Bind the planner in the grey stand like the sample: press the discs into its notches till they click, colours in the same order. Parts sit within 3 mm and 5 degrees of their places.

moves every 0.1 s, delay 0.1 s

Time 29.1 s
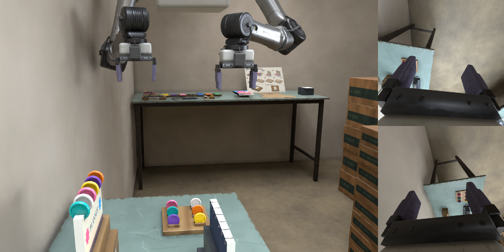C512 R457524508500600500600500510094e425505578 L534529501500600500600500510094e589488561

hold
B501500502
B503500507
B505500515
B508500523
B511500530
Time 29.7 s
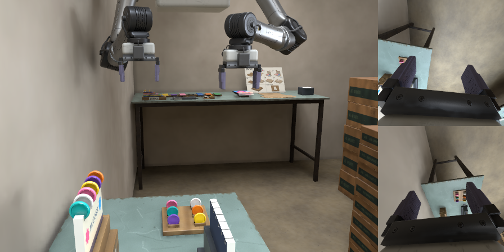C512 R461524505500600500599500513094e426505575 L538529501500600500599500513094e591488562

B515499537
B517499543
B520498549
B523497555
B525496561
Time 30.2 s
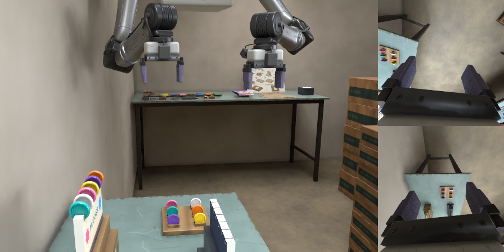C512 R481524491500600500596500529094e434505556 L557529499500600500596500529094e599488568

B527494566
B530492570
B532489574
B533487577
B533485579
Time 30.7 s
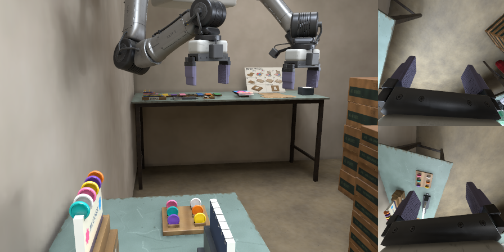C512 R514524472500600500585500553094e452505524 L586529500500600500585500553094e608488578

B533482580
B533480581
B532478582
B530476582
B528474581
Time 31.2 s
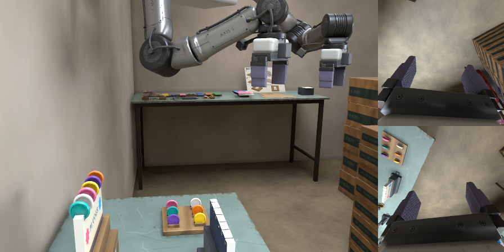C512 R553524460500600500564500577094e479505491 L613529509500600500564500577094e610488590

B525474579
B523474577
B520473574
B517474570
B514476565
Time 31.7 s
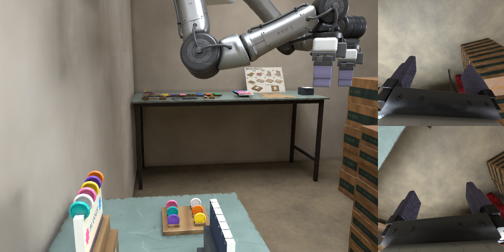C512 R583524459500600500541500591094e506505466 L627529522500600500541500591094e603488600

B511477561
B510479556
B508481550
B505484543
B504487537
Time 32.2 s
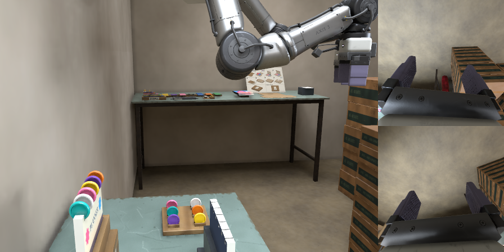C512 R605524466500600500518500598094e528505454 L633529537500600500518500598094e591488607

B503489530
B502491523
B501494515
B501497508
hold
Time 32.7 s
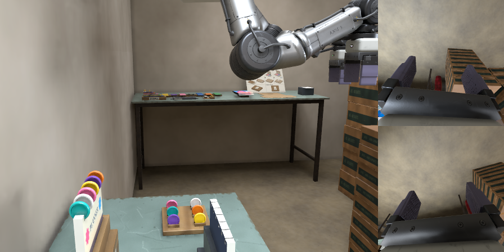C512 R612524470500600500509500600094e537505451 L632529544500600500509500600094e584488609

hold
hold
hold
hold
R490505497500499500460
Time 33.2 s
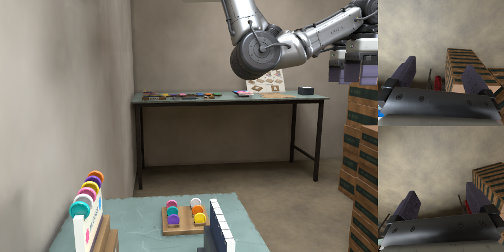C512 R612524470500600500509500600094e537505451 L633529544500600500509500600094e584488609

R478511493500498500460
R466517489500498500460
R459520486500498500500
R454522485
R453523485500498500460
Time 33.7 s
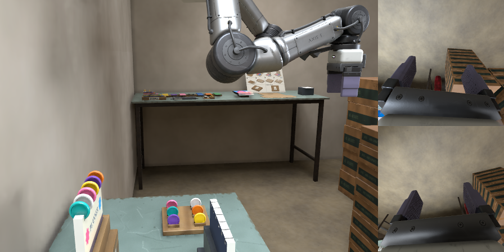C512 R598530465500600500506500600084e522506446 L633529544500600500509500600094e584488609

R453524485500498500460
R453523485500498500460
R453523486500498500462
R454523485
R454523485500498500500
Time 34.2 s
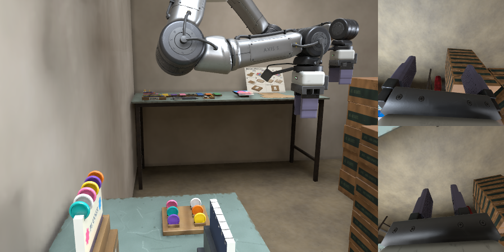C512 R570545456500600500502500600035e493501439 L633529544500600500509500600094e584488609

R454523485500498500500
R453523485500498501500
R453523485500498500500
R454523485500498500500
R454523485500498500500
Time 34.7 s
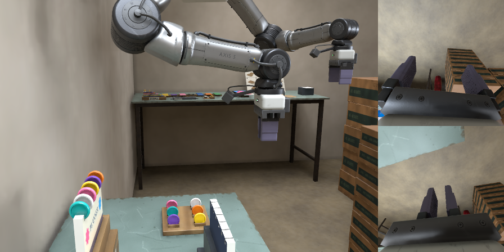C512 R544557448500600500498500600019e469488434 L633529544500600500509500600094e584488609

R454523485
R453523484499498500500
R453522485
R453522485500498500500
R453523485500498500500e485484502
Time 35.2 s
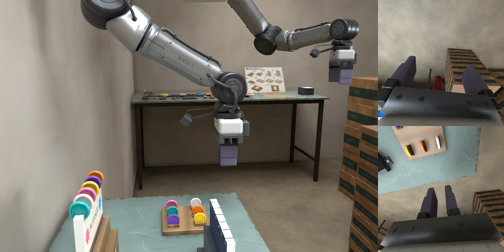C512 R518570439500600500495500600019e454476432 L633529544500600500509500600094e584488609

R454523485500498500500
R454523486
R455521486500498500500
R462517488
R471513491500498501500
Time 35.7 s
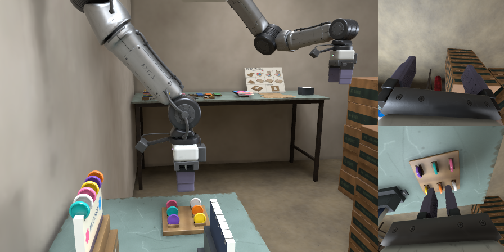C512 R493583431500600500491500600019e448468432 L633529544500600500509500600094e584488609

R485507495
R496502498
hold
hold
hold
R502510500
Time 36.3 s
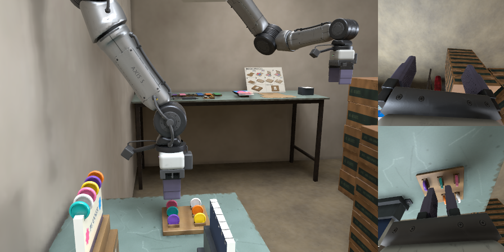C512 R487585429500600500490500599019e448467431 L633529544500600500509500600094e584488609

R502520499
R502521500
R500517500
R500513500
R500508500
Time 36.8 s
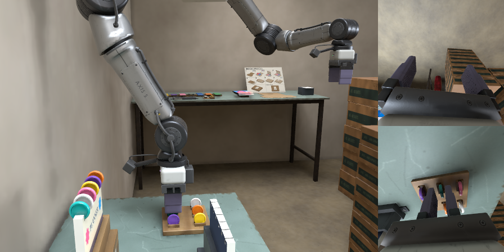C512 R488594429500600500490500599019e453474432 L633529544500600500509500600094e584488609

R500504500
hold
hold
R500499500500500500481
hold
hold
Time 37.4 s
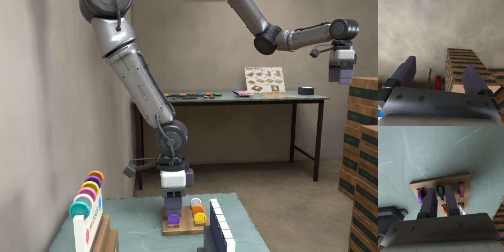C512 R488596429500600500490500599019e454475432 L633529544500600500509500600094e584488609

hold
hold
hold
R500499500
R500490500
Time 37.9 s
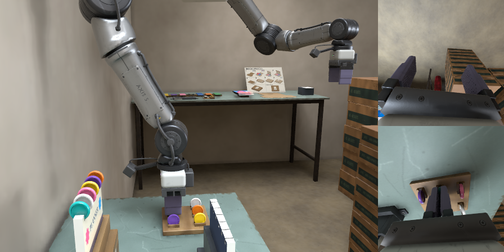C512 R488596429500600500490500599004e454475432 L633529544500600500509500600094e584488609

R500479499
R501468494
R504460487
R508459478
R511462469
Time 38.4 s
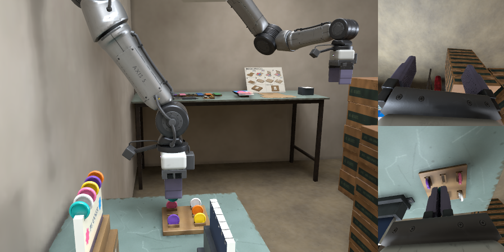C512 R488585427500600500490500599004e449465428 L633529544500600500509500600094e584488609

R514468461e509471467
R516474456e515474466
R517480454e516481472
R517484452e513489482
R516488452e517491481
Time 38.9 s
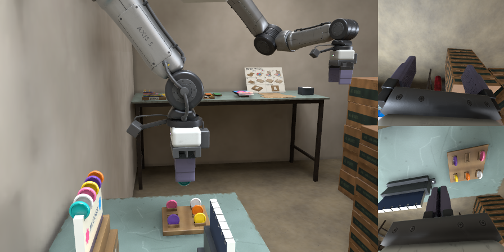C512 R496566405500600500490500599004e454450410 L633529544500600500509500600094e584488609

R517490451
R518492450
R517494451
R517496451
R517497452
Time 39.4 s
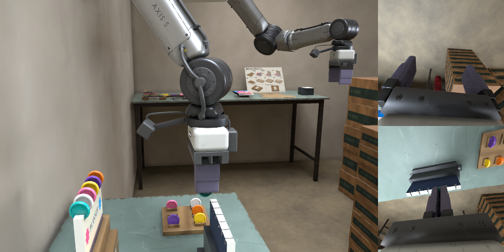C512 R506560378500600501490499599004e467445398 L633529544500600500509500600094e584488609

R514498459
R510499470
R505500484
hold
hold
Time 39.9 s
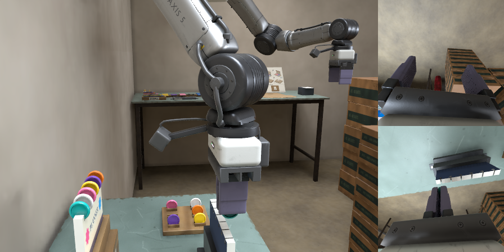C512 R513559359500600501490499599004e477449395 L633529544500600500509500600094e584488609

hold
hold
hold
R500513501
R500525502
R500523503
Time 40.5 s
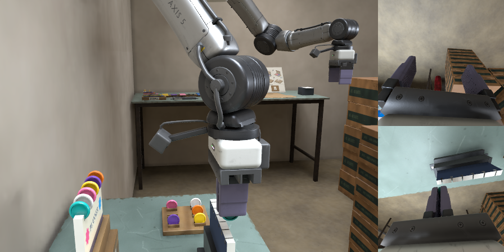C512 R512562359500600500490500599004e477452396 L633529543500600500509500600094e584488609

R500515500
R500511498
R500511500
R499507501
R499507501
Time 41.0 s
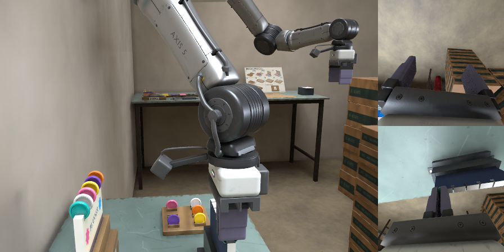C512 R513570359500600501490499599004e480460399 L633529544500600500509500600094e584488609

R499502501
R499497501
R500496500
hold
hold
